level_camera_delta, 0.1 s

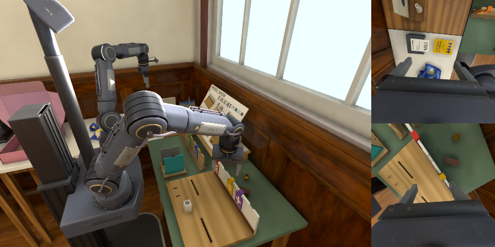R 145 550 582, 2 99 13, 97 1 -23, 82. L -285 396 1291, 0 100 0, 31 0 -95, 110. Base. Camera 719, -2 49 87, 100 3 0

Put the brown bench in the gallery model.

R546511516494517501500 L500500500 B500500500
